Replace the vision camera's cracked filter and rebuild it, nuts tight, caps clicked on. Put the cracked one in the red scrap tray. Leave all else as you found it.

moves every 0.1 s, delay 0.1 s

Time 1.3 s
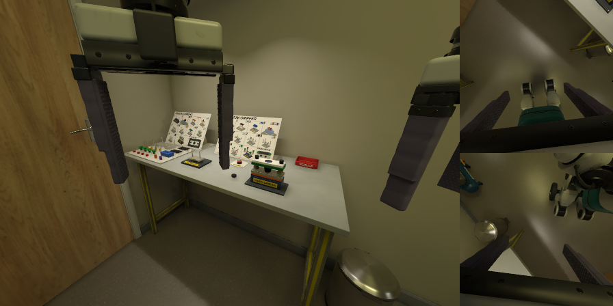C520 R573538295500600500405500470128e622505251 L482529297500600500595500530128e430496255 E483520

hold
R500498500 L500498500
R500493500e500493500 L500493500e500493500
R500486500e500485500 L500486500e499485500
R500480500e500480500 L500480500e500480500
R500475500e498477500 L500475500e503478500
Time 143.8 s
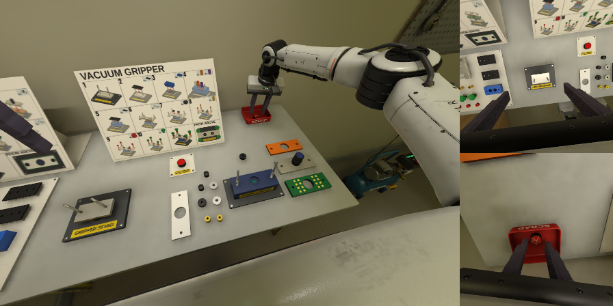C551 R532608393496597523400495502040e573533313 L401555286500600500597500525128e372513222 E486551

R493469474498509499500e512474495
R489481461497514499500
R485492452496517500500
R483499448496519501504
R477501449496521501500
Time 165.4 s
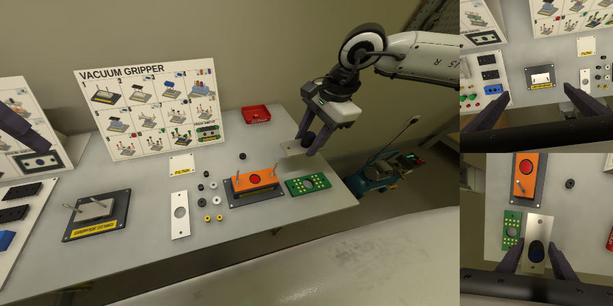C551 R559589325500600500476500597056e621523283 L401555286500600500597500525128e372513222 E486551

R458476476
R452489473
R450497472e469481521
R451499472500500501500e465481520
R456501474e466485518
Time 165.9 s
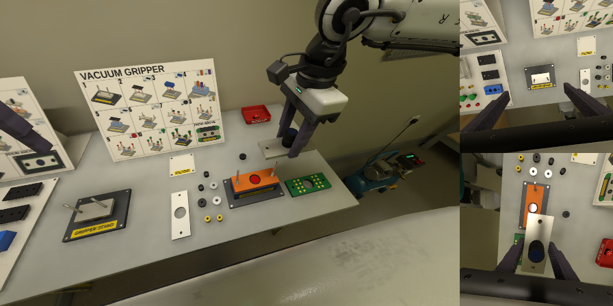C551 R536578312501600500476500597056e608512293 L401555286500600500597500525128e372513222 E486551

R464505479e470489515
R477511488
R490514495
R497509498
R499503500
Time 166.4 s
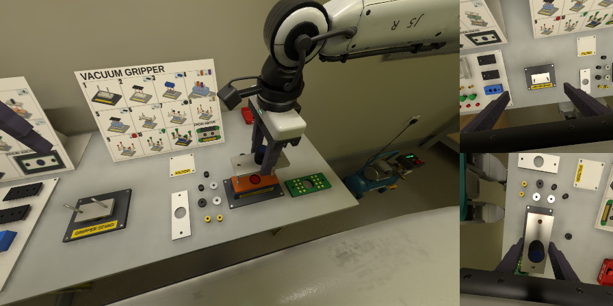C551 R520583303500600500476500597056e595508300 L401555286500600500597500525128e372513222 E486551

hold
hold
R501502500
R501508500
R500516500
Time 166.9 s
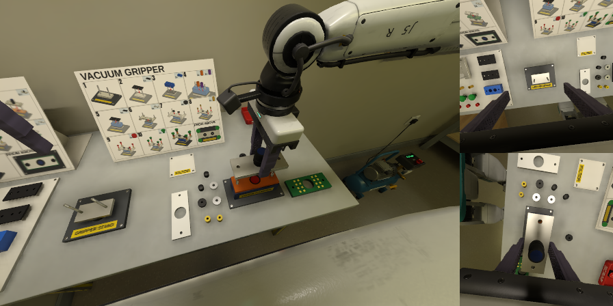C551 R520584303500600500476500597056e595508301 L401555286500600500597500525128e372513222 E486551

R500524500
R500530500
R500531500
R500524500e496508504
R500516500
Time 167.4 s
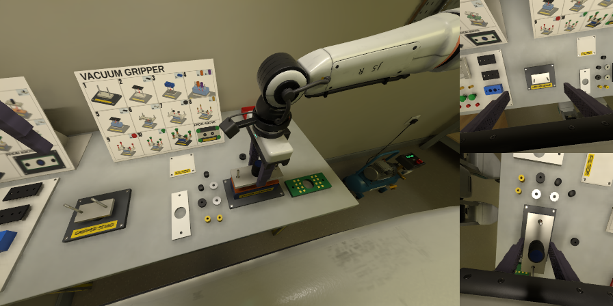C551 R520598303500600500476500597056e594515304 L401555286500600500597500525128e372513222 E486551

R500507500
hold
hold
R500500500500500500515
R500500500500500500514
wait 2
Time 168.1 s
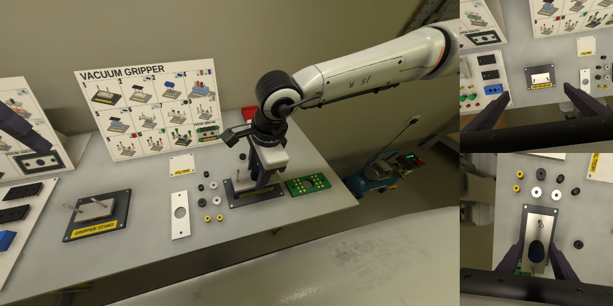C551 R520602303500600500476500597056e593516305 L401555286500600500597500525128e372513222 E486551

R500499500
R500494500
R500486500
R500475500
R500467500
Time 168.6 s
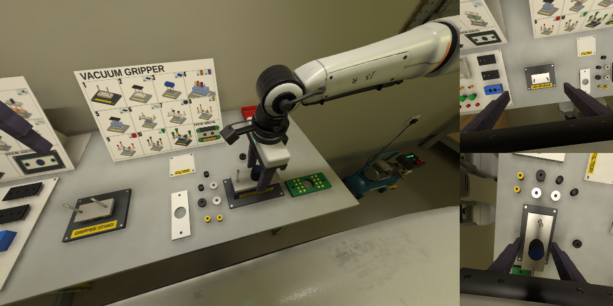C551 R520599303500600500476500597070e593515304 L401555286500600500597500525128e372513222 E486551

R500464500
R499464499500500500468e501482492
R493470497
R485479494
R471490489
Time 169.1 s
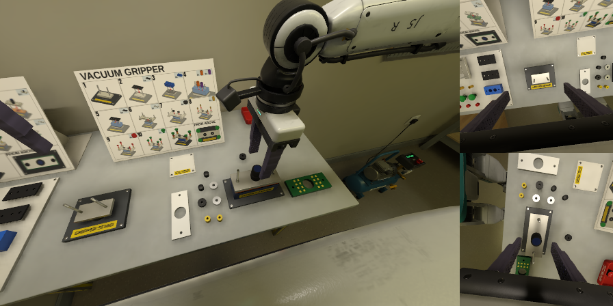C551 R519581302499600501476499597070e594506300 L401555286500600500597500525128e371513222 E486551

R459499484
R454510482
R456519482e450498510
R465532486e457506509
R476544491e466515509
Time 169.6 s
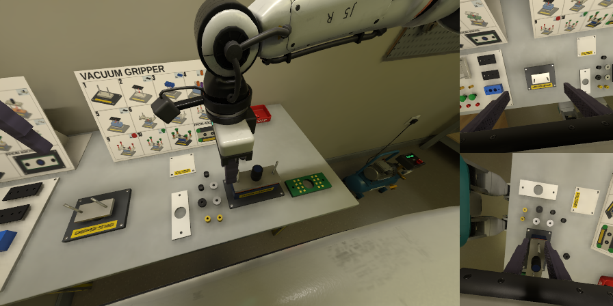C551 R498583294501600500476500597038e571502306 L401555286500600500597500525128e372513222 E486551

R488550496
R496549499
R500539500
R501525500
R500511500
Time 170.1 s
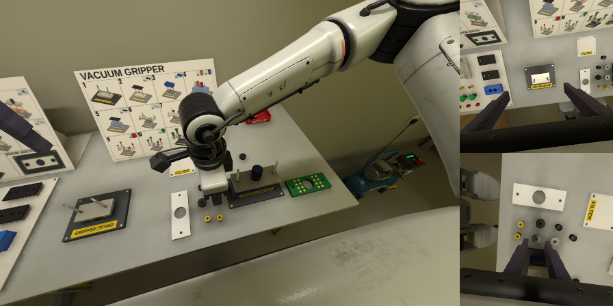C551 R491607291500600500476500597038e558512311 L401555286500600500597500525128e372513222 E486551

R500503500
hold
hold
R500507500
R500515500
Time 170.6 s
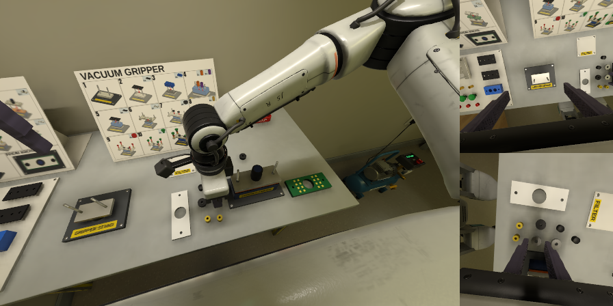C551 R491610291500600500476500597038e558514311 L401555286500600500597500525128e372513222 E486551

R500517500
R500515500
R500509500
R500503500
hold
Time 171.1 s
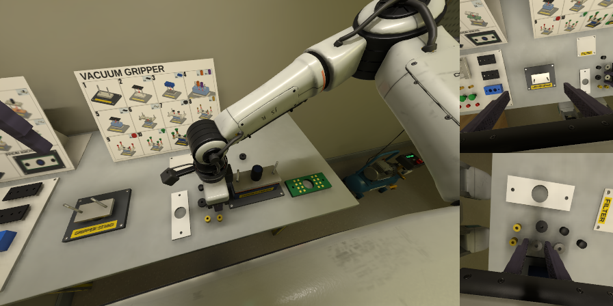C551 R491617291500600500476500597038e556518312 L401555286500600500597500525128e372513222 E486551

R500500500500500500462
hold
hold
hold
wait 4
R500489500
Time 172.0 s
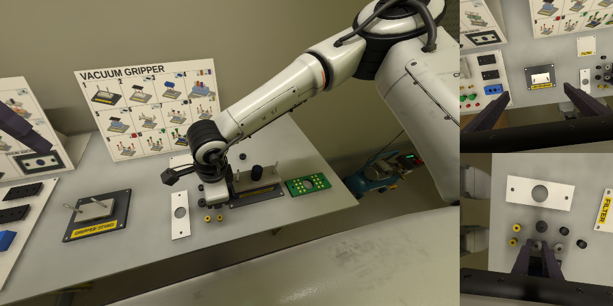C551 R491617291500600500476500597023e556518312 L401555286500600500597500525128e372513222 E486551

R500477500500496500500
R500463500500478500500
R501452500500460499500e512478494
R504446501500450499500e515480493
R508448503499445499500e519486494
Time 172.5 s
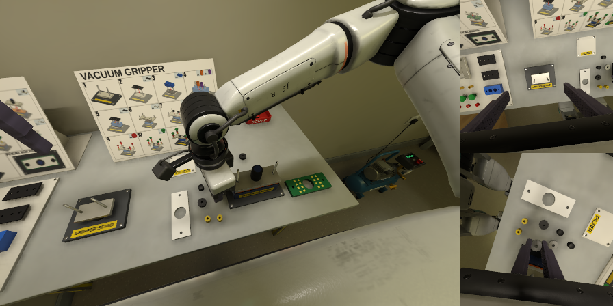C551 R491602291499600501446499584023e561511310 L401555286500600500597500525128e372513222 E486551

R517456506499443499500e526494496
R527465510500443499500e533501497
R538477513500443499500e542508496
R546487516500443499500e549515493
R551495518500446499500e552519489
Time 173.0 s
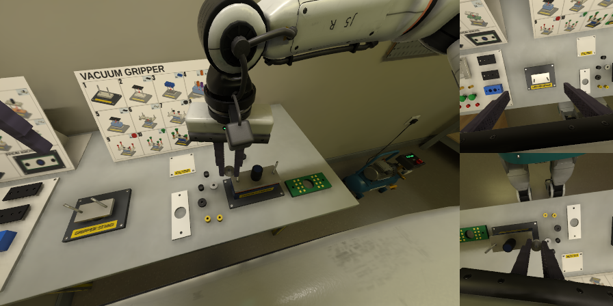C551 R503579295499600500400499492023e578509307 L401555286500600500597500525128e372513222 E486551

R552500519500449499500e551520485
R548503517500454499500e545518482
R543505515500460499500
R529510510500473498500
R514515505500487499500
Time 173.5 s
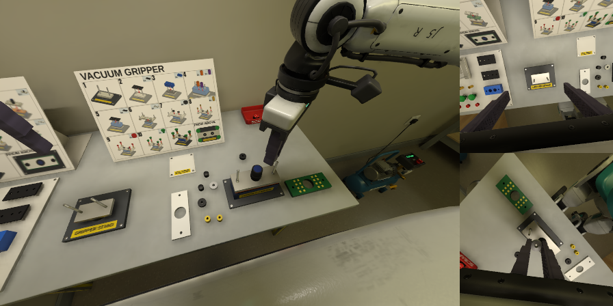C551 R530579305499600500446499416023e605520299 L401555286500600500597500525128e371513222 E486551

R505512502501495499500
R501505500
hold
hold
R500504500
